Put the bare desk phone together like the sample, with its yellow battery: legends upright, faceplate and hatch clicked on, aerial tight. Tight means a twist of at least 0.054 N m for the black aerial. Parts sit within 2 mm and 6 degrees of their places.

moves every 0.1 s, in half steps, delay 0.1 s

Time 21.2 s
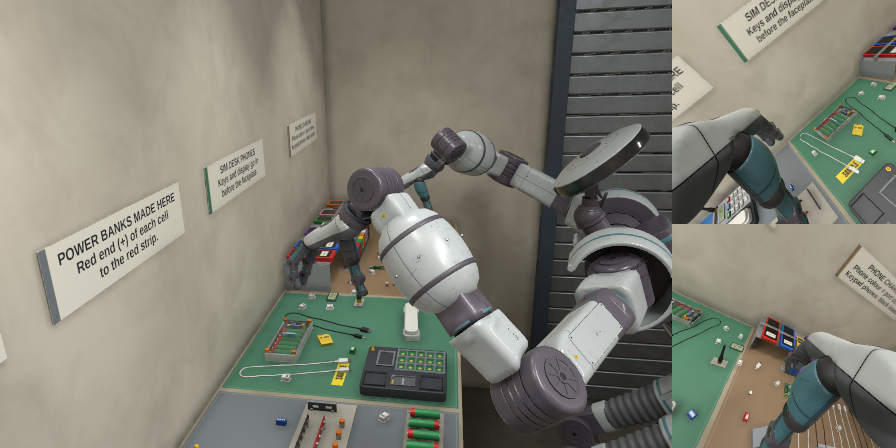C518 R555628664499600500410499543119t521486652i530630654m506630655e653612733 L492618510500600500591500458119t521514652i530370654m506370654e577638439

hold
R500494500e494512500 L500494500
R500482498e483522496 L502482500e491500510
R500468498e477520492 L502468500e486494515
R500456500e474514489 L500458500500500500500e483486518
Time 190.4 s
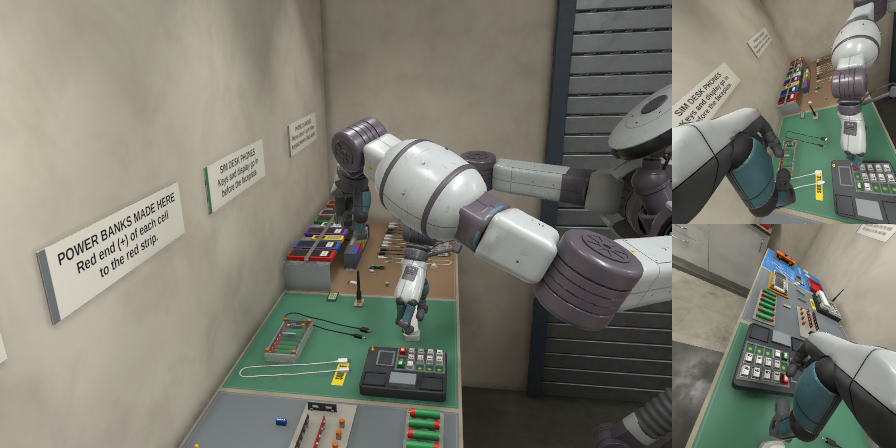C518 R541671561505600507444509418025t524527634i525589635m509554593e611599675 L506598525500600500532500405010t524463633i526420636m509445593e588584430

R436484616499544504500e540490545
R434480618499544504500e539486541
R433480619499546506500e533490533
R434480618499546506500e532494530
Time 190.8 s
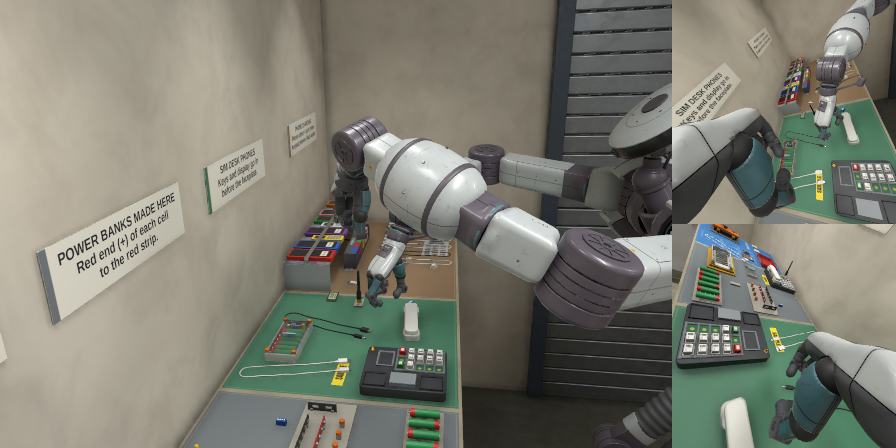C518 R527666587504600502419505442026t524526633i525590635m509554593e621596686 L505598525500600500532500405010t524463633i526420636m509445593e588584430

R434480616499546506500e525490523
R432480615500546506500e517490515
R432482615500544506500e514496512
R432484617500544506500e507496506
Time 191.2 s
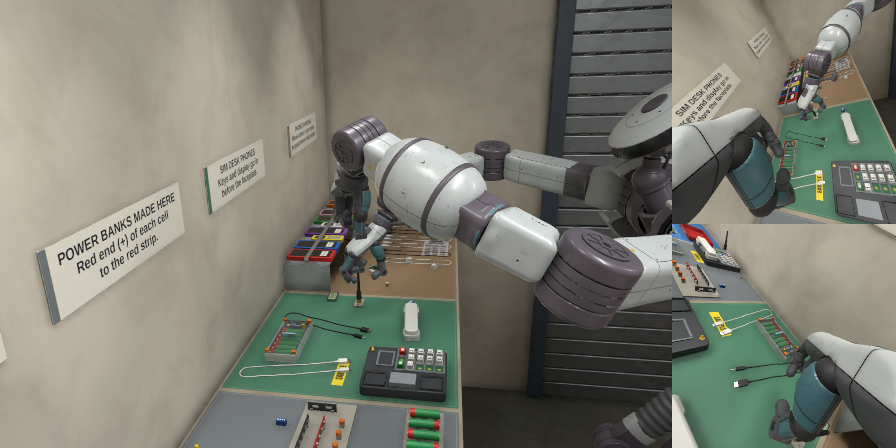C518 R511660616500600499403500477026t524526633i525590635m509554593e627595692 L506598525500600500532500405010t524463633i526420636m509445593e588584430

R435494614502544507500e502494500
R442530603502540507500
R450566585503534505500
R466594555503524503500e486544490
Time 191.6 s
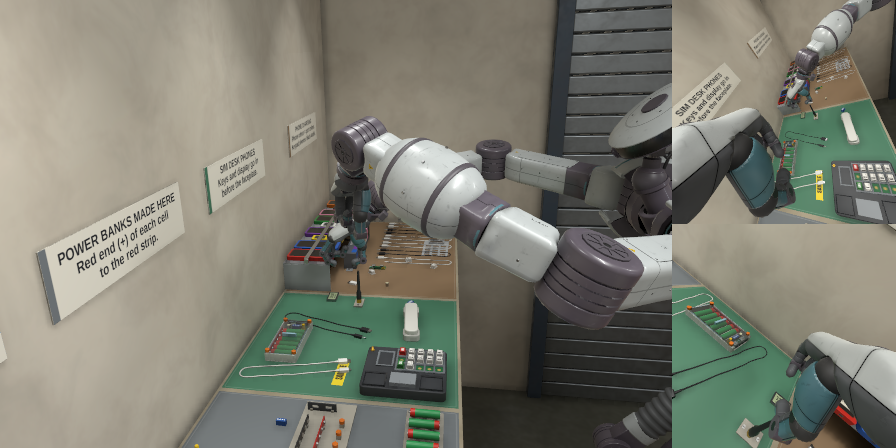C518 R499661638497600499400497505026t524526633i525590635m509554593e627595692 L506597525500600500532500405010t524463633i526420636m509445593e588584430

R480596530503514503500e488540491
R490582516501508502500e488532491
R494554507
R500530502
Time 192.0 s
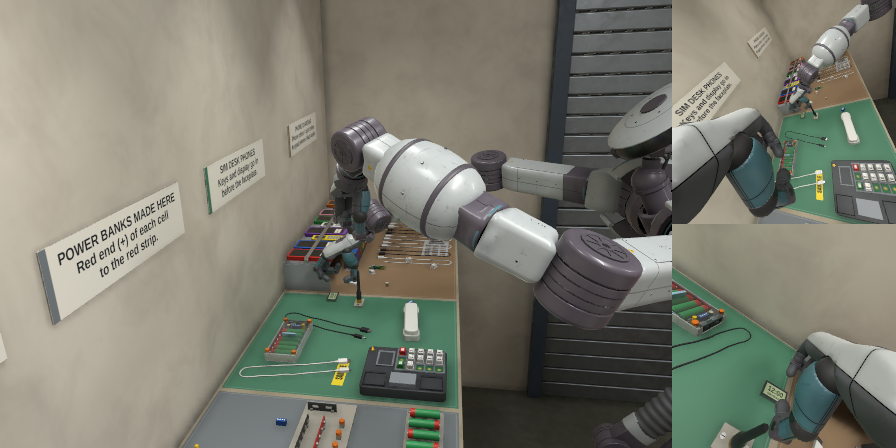C518 R493679647496600500402496519026t524526633i525590635m509554593e624603690 L505598525500600500532500405010t524463633i526420636m509445593e588584430

hold
R500502498502500500500
hold
hold
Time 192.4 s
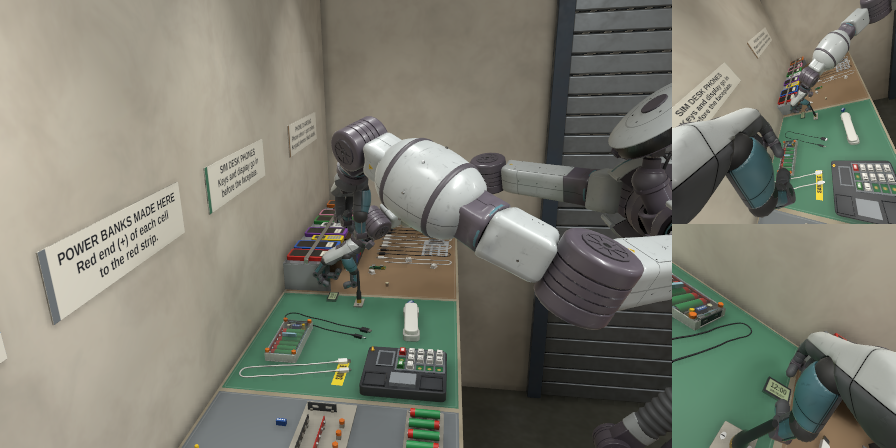C518 R493683648495600501402495519026t524526633i525590635m509554593e624605689 L506598525500600500532500405010t524463633i526420636m509445593e588584430

R487514503
R476528504
R483534502
R493528502500502502500
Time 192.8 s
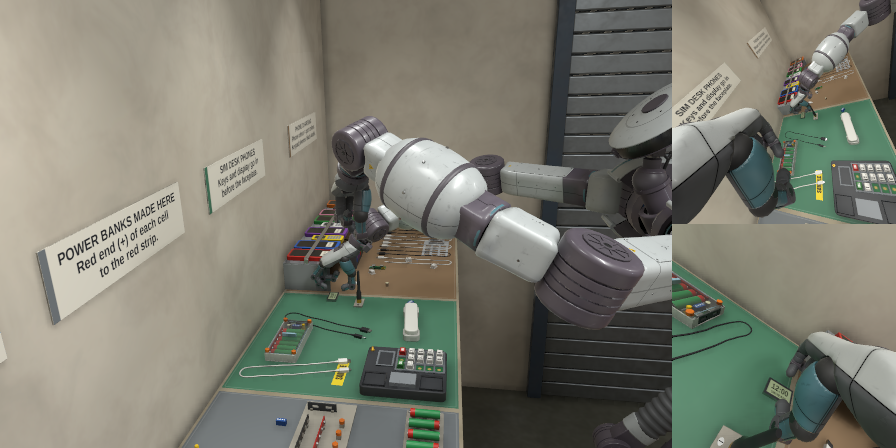C518 R491686648495600501402495519026t524526633i525590635m509554593e622607687 L506598525500600500532500405010t524463633i526420636m509445593e588584430

R500520500
R502512500
R500504500
hold
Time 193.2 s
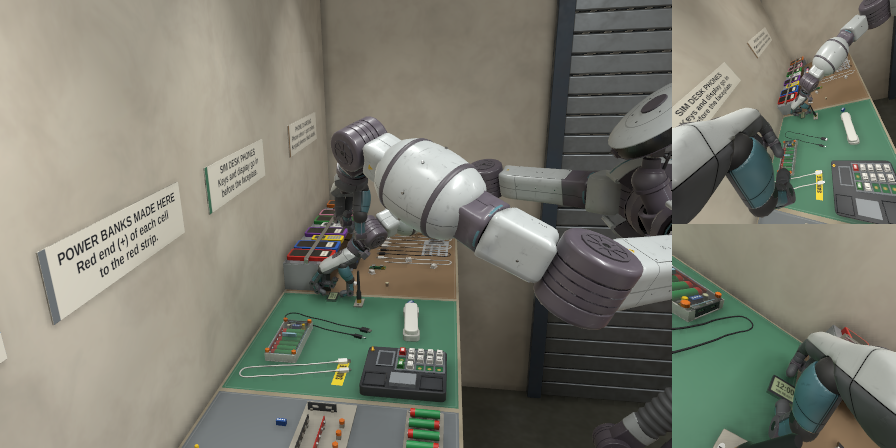C518 R490691648495600501402495520026t524526633i525590635m509554593e621610687 L506598525500600500532500405010t524463633i526420636m509445593e588584430

hold
Rt500504500i501497500
Rt500505500i501495500
hold
